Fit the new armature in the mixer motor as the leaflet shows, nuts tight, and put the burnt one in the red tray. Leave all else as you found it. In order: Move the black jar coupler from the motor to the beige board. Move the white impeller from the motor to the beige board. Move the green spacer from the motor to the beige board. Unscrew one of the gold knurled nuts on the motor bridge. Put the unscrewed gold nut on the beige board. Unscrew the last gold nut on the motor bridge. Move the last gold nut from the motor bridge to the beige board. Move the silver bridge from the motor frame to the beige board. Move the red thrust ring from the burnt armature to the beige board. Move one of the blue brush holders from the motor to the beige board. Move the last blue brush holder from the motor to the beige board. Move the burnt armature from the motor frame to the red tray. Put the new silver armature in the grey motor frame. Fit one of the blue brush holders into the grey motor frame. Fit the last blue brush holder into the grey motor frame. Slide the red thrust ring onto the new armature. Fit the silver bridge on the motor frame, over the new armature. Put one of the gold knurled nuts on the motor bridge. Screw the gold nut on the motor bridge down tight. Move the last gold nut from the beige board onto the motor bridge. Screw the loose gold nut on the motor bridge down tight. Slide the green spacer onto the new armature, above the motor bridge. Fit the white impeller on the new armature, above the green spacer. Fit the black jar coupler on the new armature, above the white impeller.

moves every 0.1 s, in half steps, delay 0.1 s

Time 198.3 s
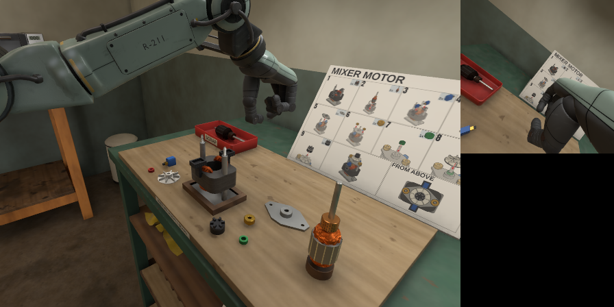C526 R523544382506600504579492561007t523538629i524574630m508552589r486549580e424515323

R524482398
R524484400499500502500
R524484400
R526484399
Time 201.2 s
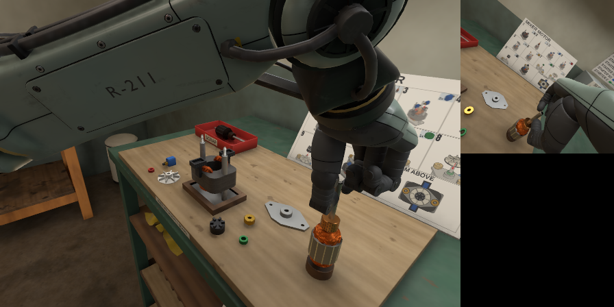C526 R537550319505600504579494562010t522536628i523577630m508553589r486549580e430513298

hold
hold
Rt500503500i500497500
Rt500504500i500495500
hold
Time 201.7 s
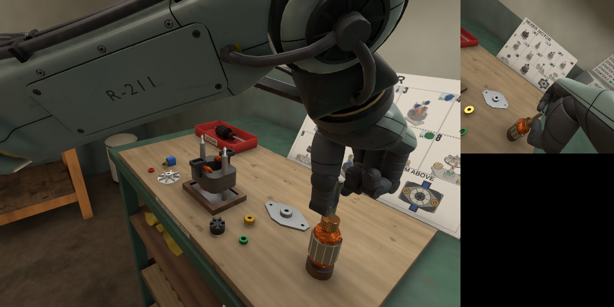C526 R538550319505600504579494562007t522538628i524575630m508553589r486549580e430513298

Ri500495500
Rt500501500i500495500
hold
Rt500503500i500495500
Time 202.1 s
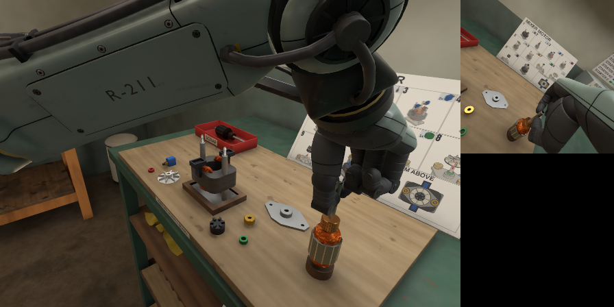C526 R538550319505600504579494562002t522540628i524569631m508553589r486549580e430513298

Rt500503500i500495500
Rt500504500i500495500
Rt500501499i500498499
Rt501505497i501495496m500500498r500500498
Rt502510495i502491494m500500496r500500496
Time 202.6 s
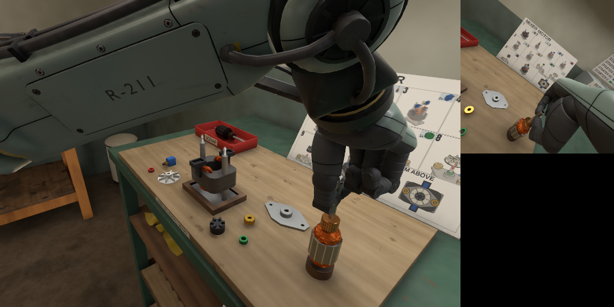C526 R538550319505600504579494562000t522542628i525565631m508553589r486549579e430513298

R500494500t502512494i502490493
R500480500i502489495m500500496r500500497
R499462502t501512495m500500496r500500497
R496444505i502489494m500500496r500500497
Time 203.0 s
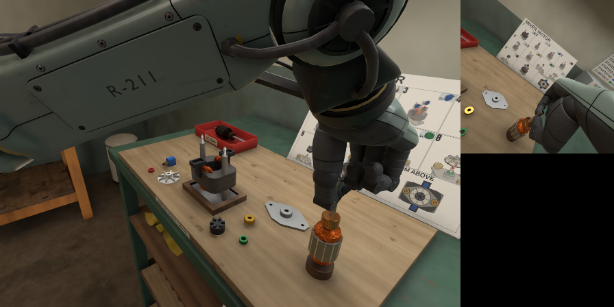C526 R538546319505600504579494562000t522543628i525564631m508553583r486549575e431512298

R484430516500496500500t502512494m500500496r500501497
R471426530500492500500m500500496r500501497
R458428547499488502500
R450434559501486503500m500500497r500501497
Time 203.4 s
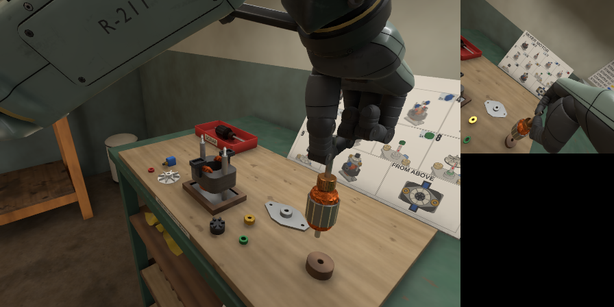C526 R532531326505600504575494566000t522544628i525564631m508553579r486550571e431512300

R444440565501486503500
R440448568499486502500m500501498r500501497
R440454570499486502500
R437460571501486503500
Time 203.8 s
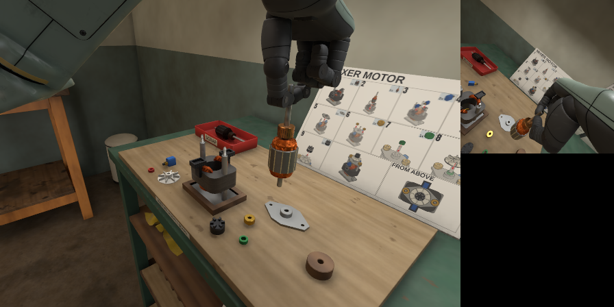C526 R519520340505600504568494573000t522544628i525564631m508554576r486551568e429513306

R435466573501484503500
R434472575501484503500
R436478575501486503500
R437488573499486502500
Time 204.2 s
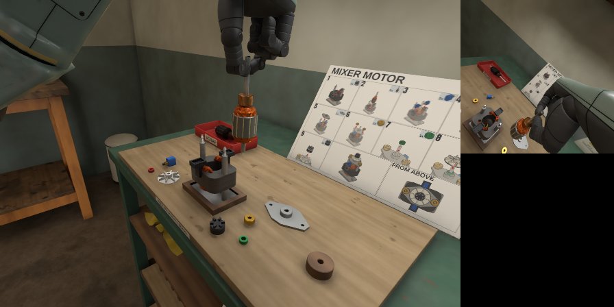C526 R505514357504600505560494580000t522544628i525564631m508554576r486551567e426515313

R444502565499488502500
R455516552501490503500
R469530536502494501500
R481542517
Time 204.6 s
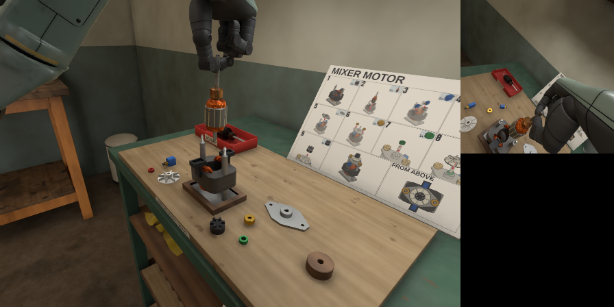C526 R495518369503600505554494584000t522544628i525564631m508554576r486551567e419518317

R492548506502498501500
R497546501
R500534500
R498520499
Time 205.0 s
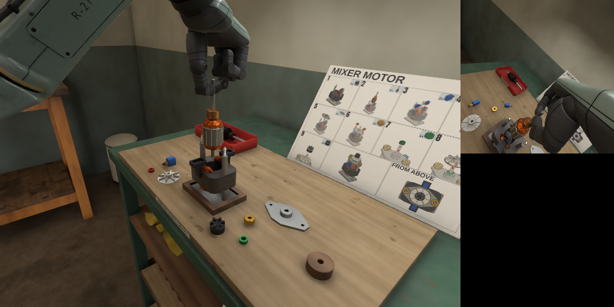C526 R494528370503600505553494585000t522544628i525564631m508554576r486551567e414522316

R498508499
hold
hold
hold
R498506499
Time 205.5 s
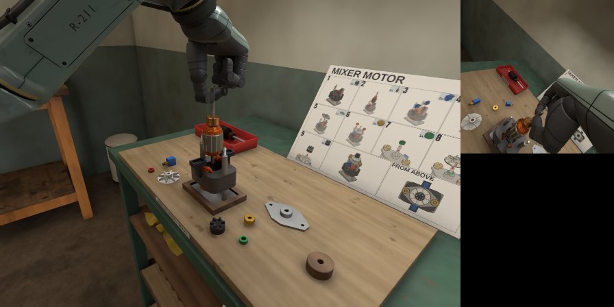C526 R494530370503600506553494585000t522544628i525564631m508554576r486551567e413522316

R499518497501500498500
R499528497
R498530499
R500526500
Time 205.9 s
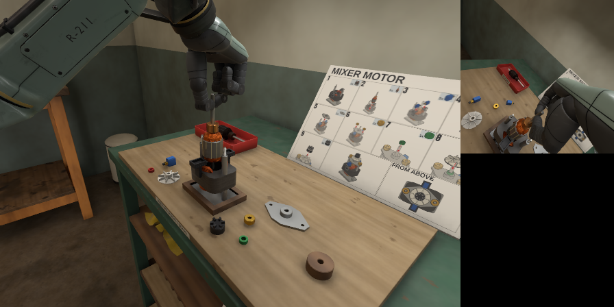C526 R494535370504600506553493585000t522544628i525564631m508554576r486551567e410524314

R498518499
R498506499
hold
R500496500
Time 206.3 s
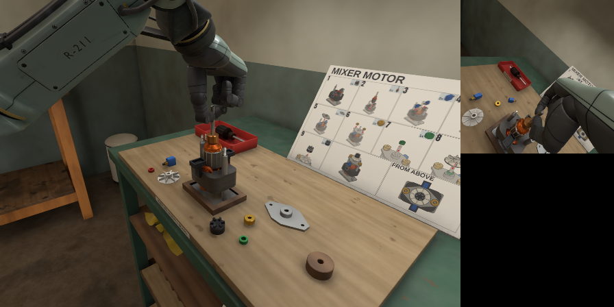C526 R494539370504600506553493585000t522544628i525564631m508554576r486551567e408525314

hold
hold
R498500499
R498504499501500498500
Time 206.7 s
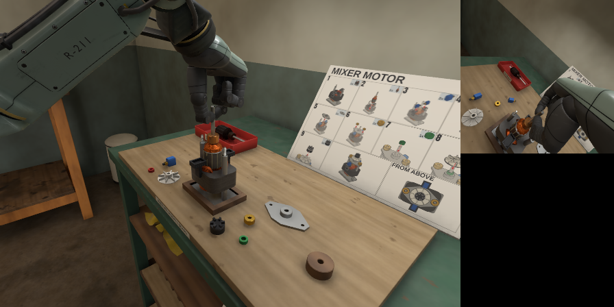C526 R494539370504600506553493585000t522544628i525564631m508554576r486551567e408525314

R500510500
R500514500
R498526499
R498536499
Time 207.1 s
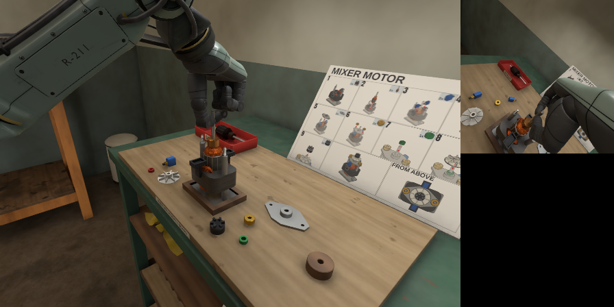C526 R494543370505600506553492585000t522544628i525564631m508554576r486551567e406526313

R501530498
R501518498
R498506499
hold
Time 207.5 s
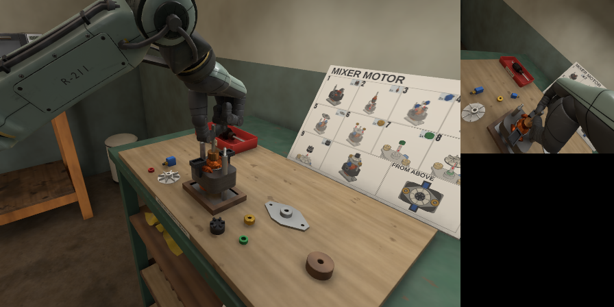C526 R494549370504600506553493585000t522544628i525564631m508554576r486551567e404526313

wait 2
R500500500t501506497i501494497
Rt501500500i500499500
Rt500499500i500501500
hold
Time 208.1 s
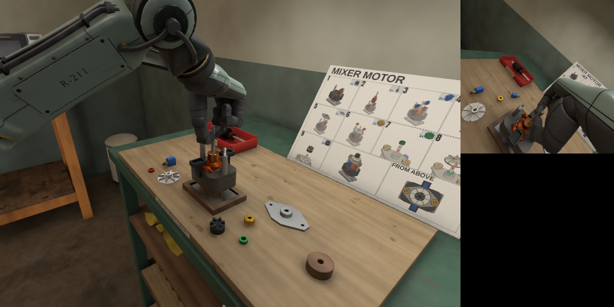C526 R494549370505600506553492585000t522542629i525565631m508554576r486551567e404526313

Rt500500499i500501499
Rt500499500
Rt500495500i499505500m500500501r500500501
Rt500491500i498512499m500499506r500498506
Ri499511500m500500507r500497508
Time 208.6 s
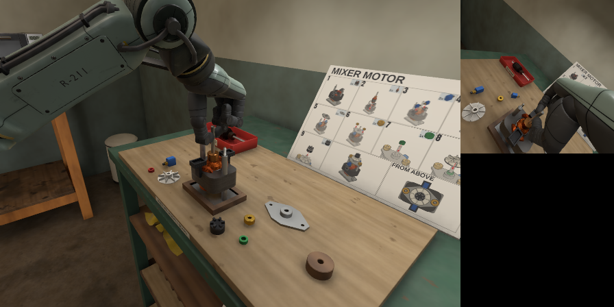C526 R494549370505600506553492585006t522537629i524572631m508553578r486550569e404526313

Rt500497500i499506500m500500507r500498508
Rt500501500m500500507r500500506
Rt500502500m500499506r500500504
hold
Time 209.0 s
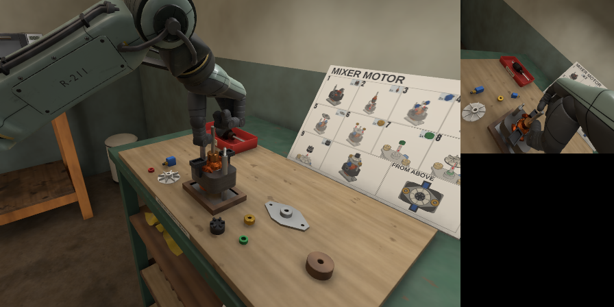C526 R494549370505600506553492585012t522535629i523578631m508553587r486548578e404526313

hold
R500498500r500500501
Rm500500501
R500492500
R500480500
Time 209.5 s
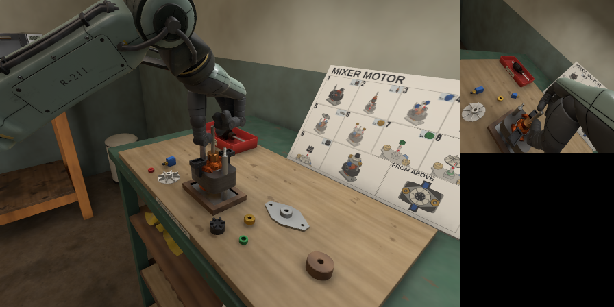C526 R494549370504600506553492585011t522535628i523578631m508552589r486548580e404526313

R500464500
R500450500
R500448500
R500460500
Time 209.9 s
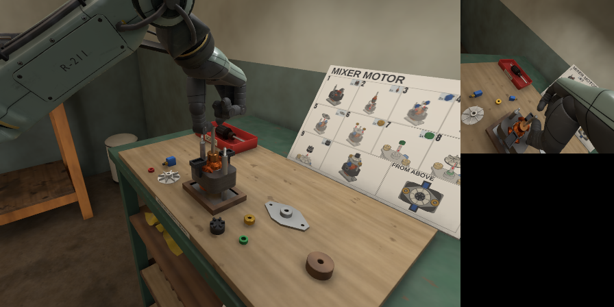C526 R494540370505600506553492584011t522535628i523578631m508552590r486548580e408525314

R500476500
hold
hold
hold
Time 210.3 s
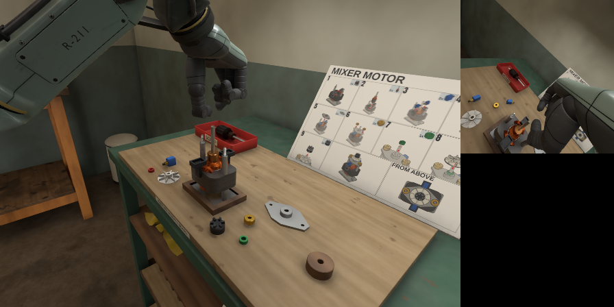C526 R494535370505600506553492584011t522535628i523578631m508552590r486548580e409524314

Rt501499501i500501502
Rt501492510i498510512
Rt501479519i496528519
Rt499463518i497539514
Rt498464509i499533504
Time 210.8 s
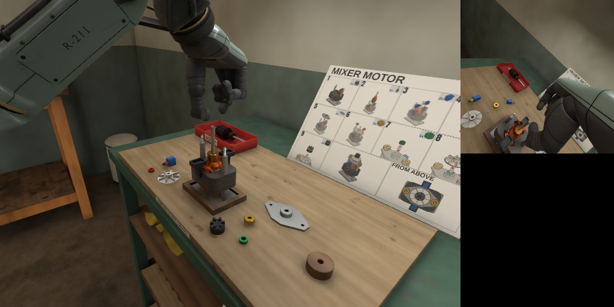C526 R494536370505600506553492585036t523521644i520599648m508552590r486548580e409524314

Rt498475501i501516500
Rt498488498i501507499
Rt498495499i500502500
hold
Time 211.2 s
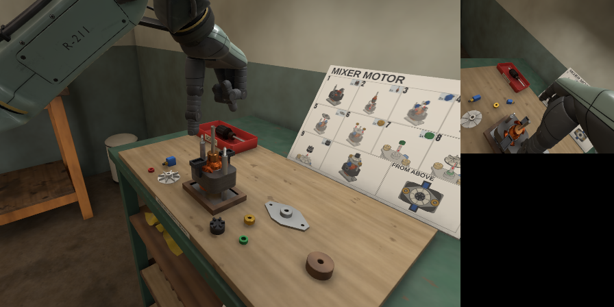C526 R494536370505600506553492585081t520489648i520624649m508552590r486548580e409524314

hold
R499494508t500508501i500498501
R499490521498498499500t500511501i500494501
R498488535495494496500t500512501i500491501
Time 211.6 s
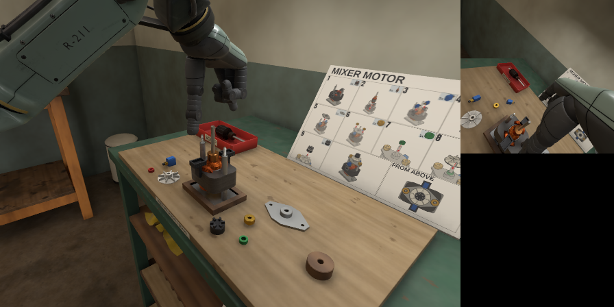C526 R494535371505600506553492585079t519490648i520624649m508552590r486548580e410523316

R498488548494490494500i500490500
R497496563493486491500t500506500i500492499
R497508571491482489500i500492499
R496524568492480487500t500502498i500491500
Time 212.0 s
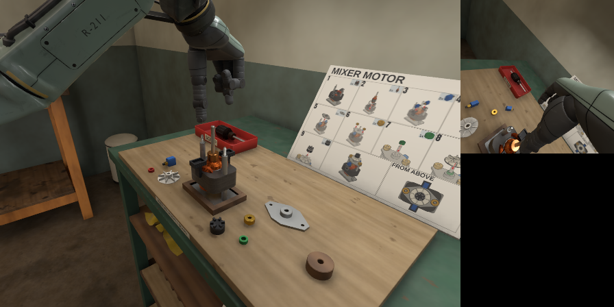C526 R494534383510600501544495589059t520503650i520610650m508552590r486548580e413521322

R496538562493480485500t500505499i500490500
R495550551494482485500t500508500i500490500
R495558545494482485500t500510500i500490500
R496566535494480485500t500511500i500489500
